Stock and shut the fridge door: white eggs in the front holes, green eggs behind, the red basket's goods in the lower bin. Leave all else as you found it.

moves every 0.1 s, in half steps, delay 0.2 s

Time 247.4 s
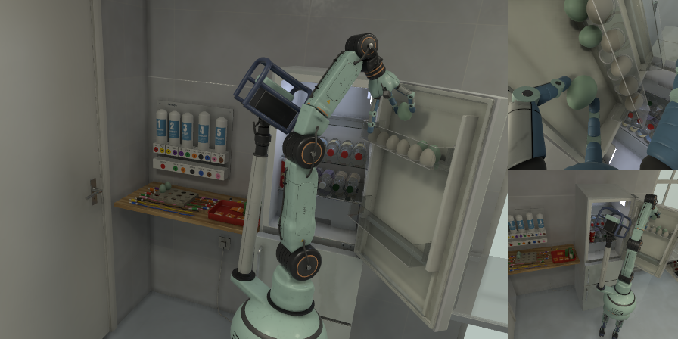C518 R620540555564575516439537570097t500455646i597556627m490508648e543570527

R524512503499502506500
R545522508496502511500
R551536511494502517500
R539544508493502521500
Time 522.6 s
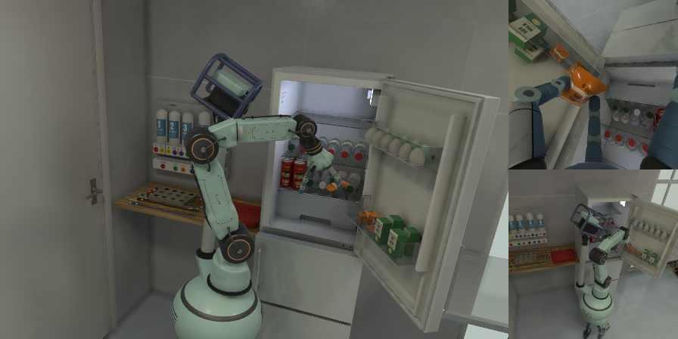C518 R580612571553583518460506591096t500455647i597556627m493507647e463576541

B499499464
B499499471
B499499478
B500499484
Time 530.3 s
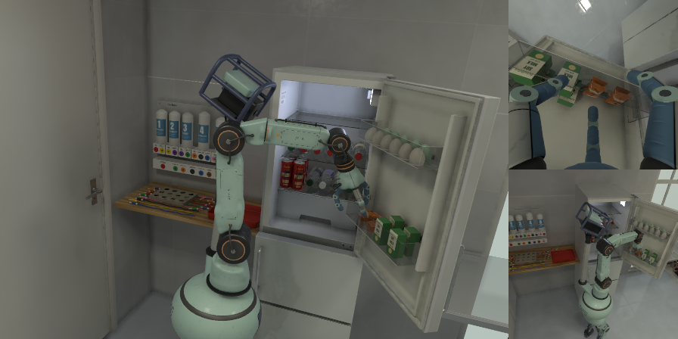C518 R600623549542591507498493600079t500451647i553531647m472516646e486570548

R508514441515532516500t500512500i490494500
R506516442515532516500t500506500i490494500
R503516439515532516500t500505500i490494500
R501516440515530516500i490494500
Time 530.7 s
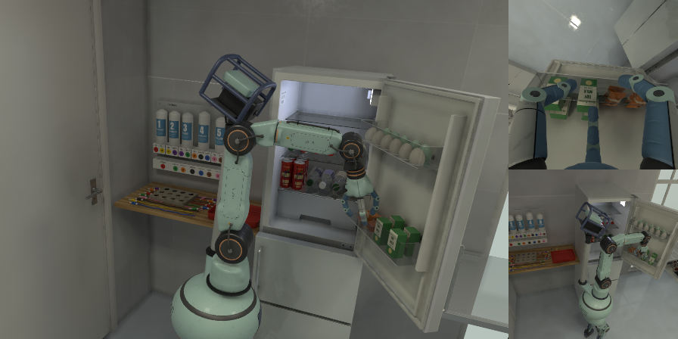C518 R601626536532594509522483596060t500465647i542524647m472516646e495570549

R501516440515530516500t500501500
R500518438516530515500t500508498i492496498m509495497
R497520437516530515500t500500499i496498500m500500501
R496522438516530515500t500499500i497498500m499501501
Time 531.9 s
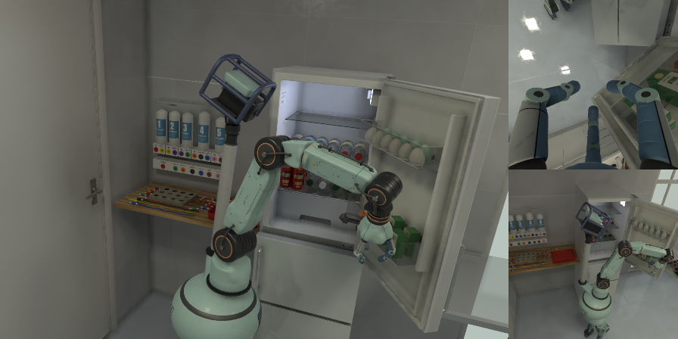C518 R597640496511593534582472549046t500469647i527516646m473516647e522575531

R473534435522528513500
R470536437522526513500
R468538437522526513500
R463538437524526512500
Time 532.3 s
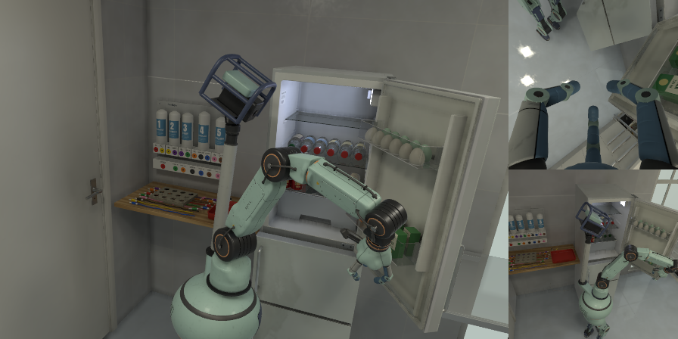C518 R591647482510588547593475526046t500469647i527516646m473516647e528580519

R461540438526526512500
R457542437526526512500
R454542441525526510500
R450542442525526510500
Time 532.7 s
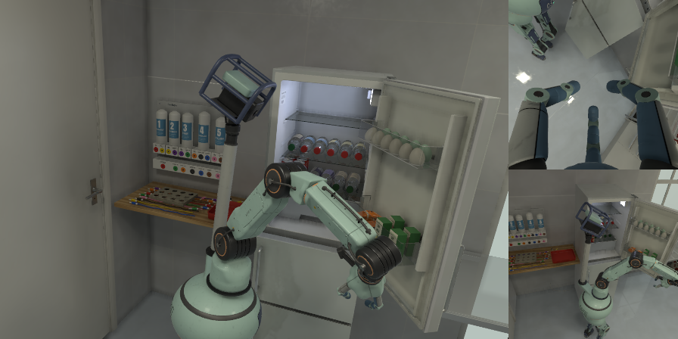C518 R584655469513579560598481503046t500469647i527516646m473516647e530588504

R449544445525524510500
R445544444527524509500
R446542448526524507500
R448540453524522508500
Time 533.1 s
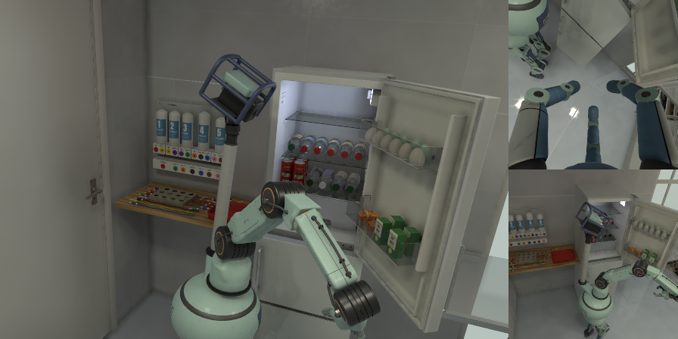C518 R573664457520567572598490482046t500469647i527516646m473516647e527597490

R455534461519518506500
R468524472514514503500
R484512487
R497504497503502501500
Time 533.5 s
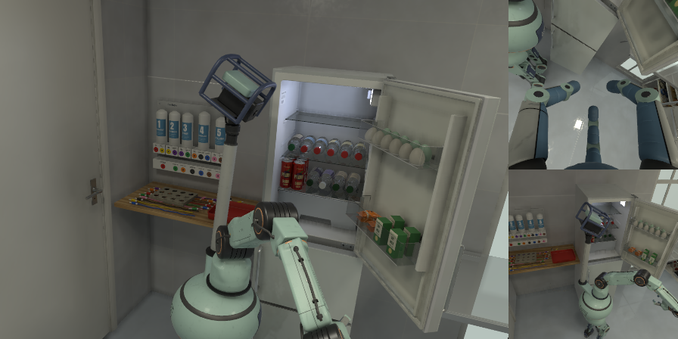C518 R563672447529555578594499466046t500469647i527516646m473516647e522607477

hold
hold
hold
B501498504
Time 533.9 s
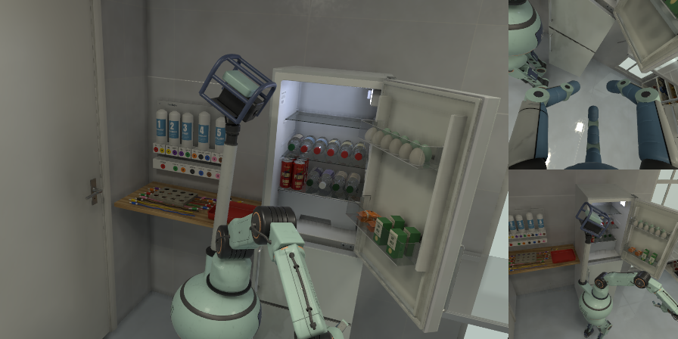C518 R562673446530553579593500464046t500469647i527516646m473516647e521610475

R500500500 B503494512
B506488521
B508484529
B511480536
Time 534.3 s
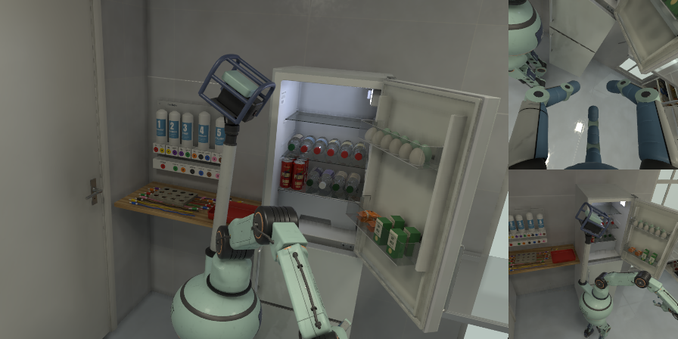C518 R565672446528554579594500466046t500469647i527516646m473516647e522609474

B513476544
B515473550
B516470556
B517468560
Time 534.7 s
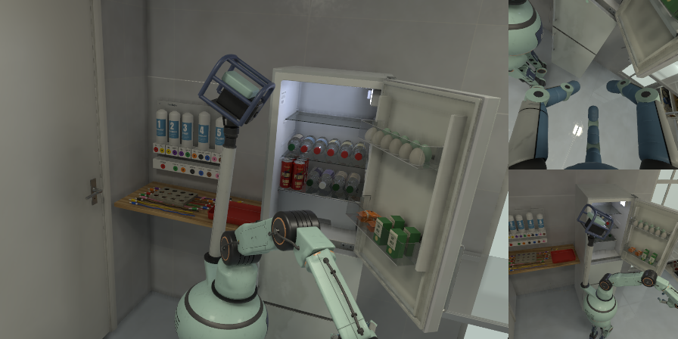C518 R585673446517554583598500480046t500469647i527516646m473516647e540609468

B519466564
B520464566
B521463568
B521463569
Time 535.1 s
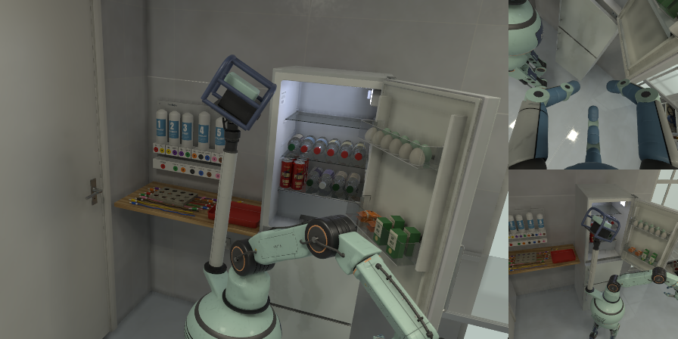C518 R612673451501554584600500498046t500469647i527516646m473516647e564609464

B520464568
B519466565
B519467562
B518469558
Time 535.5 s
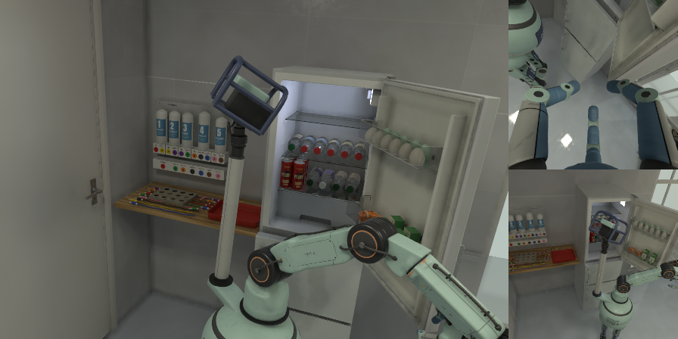C518 R637673460486554583599500516046t500469647i527516646m473516647e584610464

B516471553
B514474548
B511478541
B509482533
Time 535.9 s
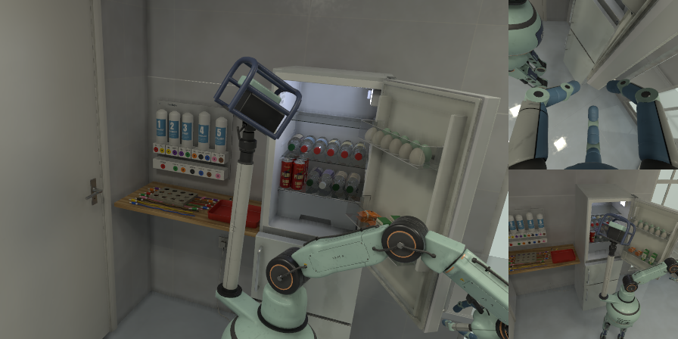C518 R659673473472554580594500533046t500469647i527516646m473516647e606610468

B507486526
B505491517
B503495509
B499497505
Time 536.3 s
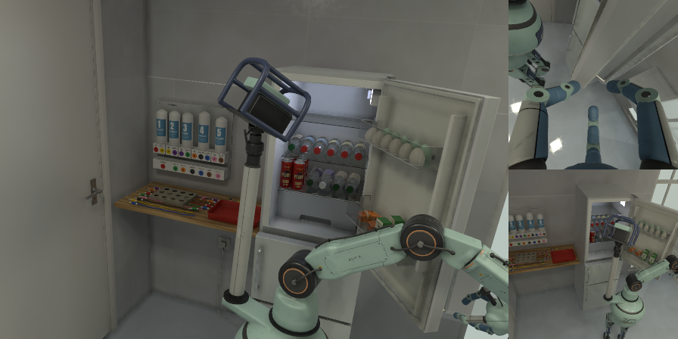C518 R669673481465554577591500542046t500469647i527516646m473516647e619610472

B495496508
B492491515
B488486524
B484481532
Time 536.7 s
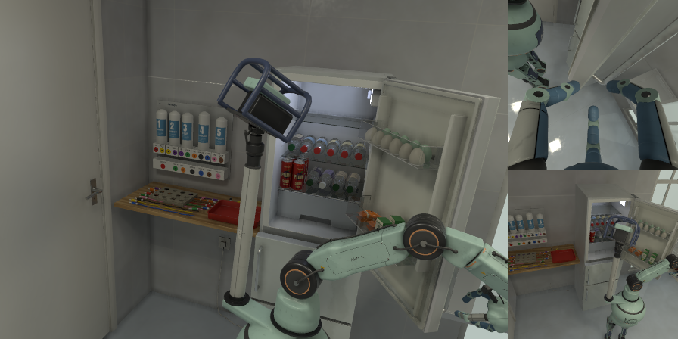C518 R670672483462554575590500544046t500469647i527516646m473516647e622610472

B480477539
B478473545
B475470550
B473467556
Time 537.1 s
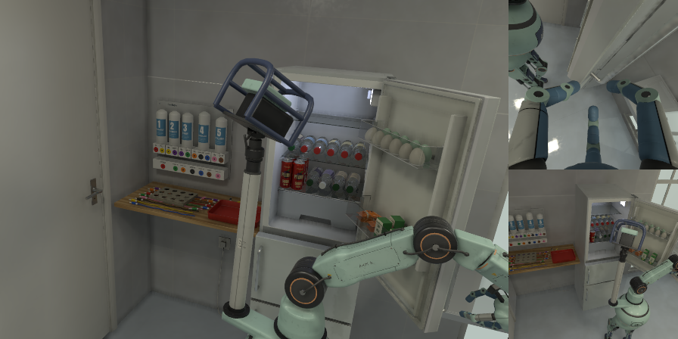C518 R675673484454554571584500554046t500469647i527516646m473516647e627610468

B471465560
B470463562
B468461565
B468460567
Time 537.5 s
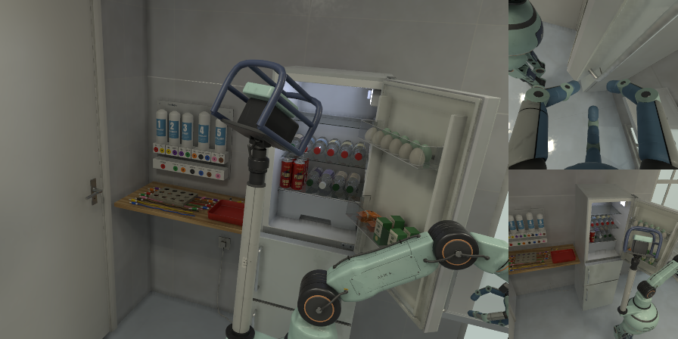C518 R680673486444554563575500566046t500469647i527516646m473516647e635609464

B468460566
B469461565
B469462564
B470463561
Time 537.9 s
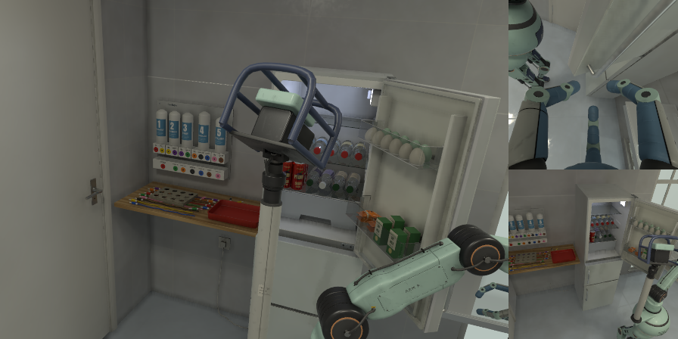C518 R687673491432554551560500580046t500469647i527516646m473516647e646610460

B472465558
B474468553
B477472547
B480476541
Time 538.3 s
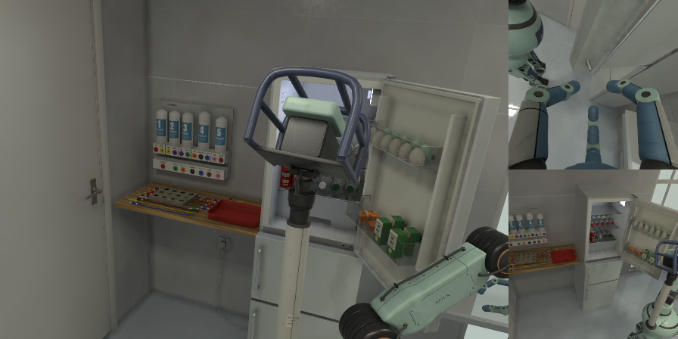C518 R692673496424554538545500590046t500469647i527516646m473516647e658609458

B482480536
B486484528
B490489520
B494493512
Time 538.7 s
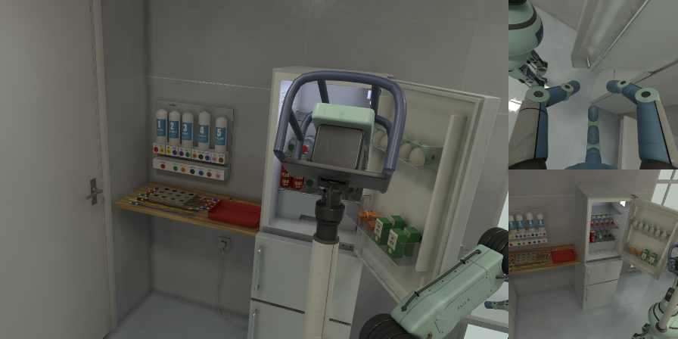C518 R695673500420554528533500594046t500469647i527516646m473516647e666609458

hold
hold
hold
hold
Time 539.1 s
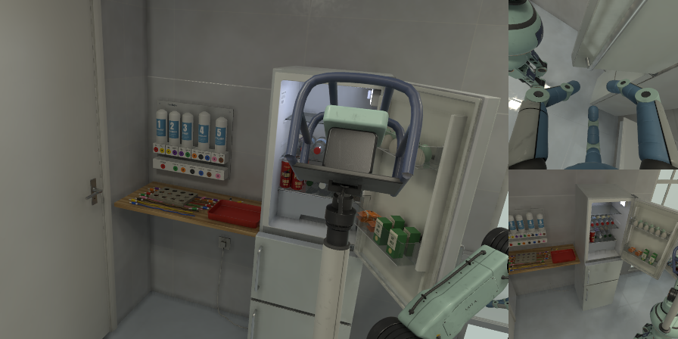C518 R696673501420554526531500595046t500469647i527516646m473516647e669610459

hold
R496500501
R470498505
R444496508500498500500
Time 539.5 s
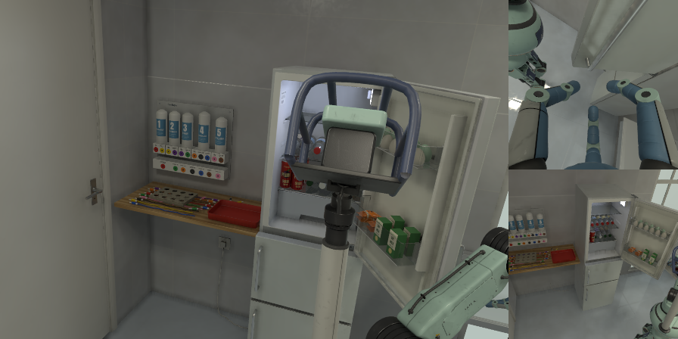C518 R696673501420554526531500595046t500469647i527516646m473516647e669610459

R426494511
R423494516500498500500
R428496519
R438498518
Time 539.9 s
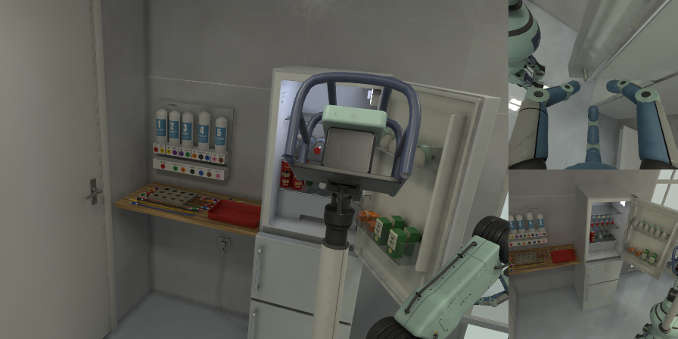C518 R683672503419553525530500595046t500469647i527516646m473516647e662602459

R452500515
R460500513
R468500510
R471500509
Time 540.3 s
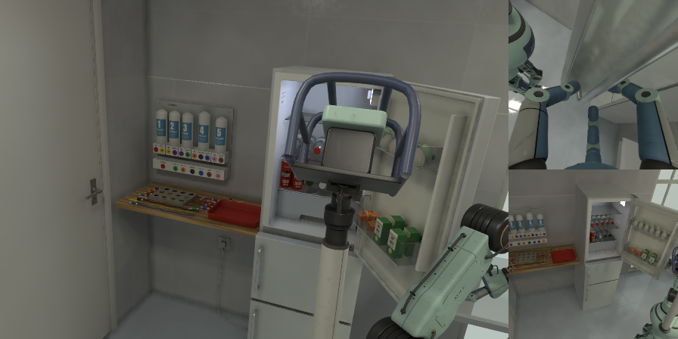C518 R671672507419554525530500595046t500469647i527516646m473516647e654595461

R483498505
hold
hold
hold
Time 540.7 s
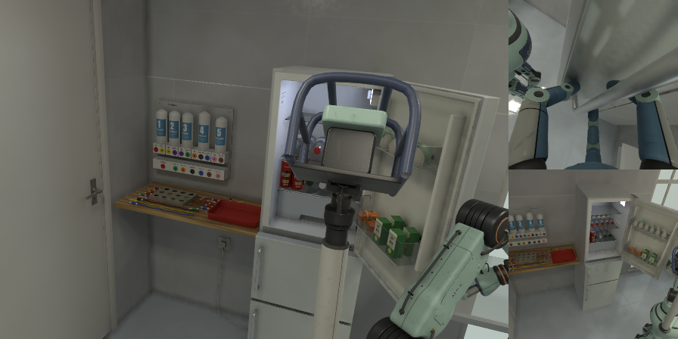C518 R666672508419554525530500596046t500469646i527516646m473516647e650592461

Rt500501500m501499500
R491502499500498500500t500505500i496498500m505497500
R480502496
R468500491503496501500t500504500m505497499
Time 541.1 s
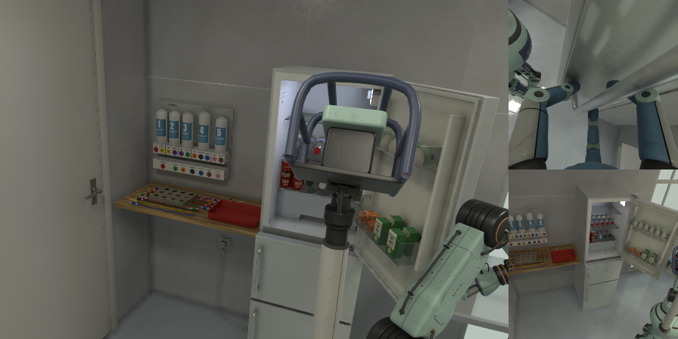C518 R666672508419553525529500596046t500469646i527516646m474515647e650592461

R454498487503494503500t500504500i496498500m505497499
R436500485501494504500t500504501m505497500
R421500483502494506500i496498500
R403500487500492506500t500504500i496498500m504498500
